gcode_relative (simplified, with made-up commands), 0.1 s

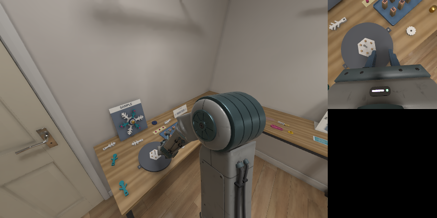R 483 124 903, 58 3 -81, 7 -100 1, 36. Base. Head -1 31. Camera 13 148 1502, 86 -2 -51, -2 -100 0

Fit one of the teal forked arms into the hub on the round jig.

G91 G1 X-13.2 Y20.0 Z-2.3 A-0.5 B1.2 C2.3 S35.6
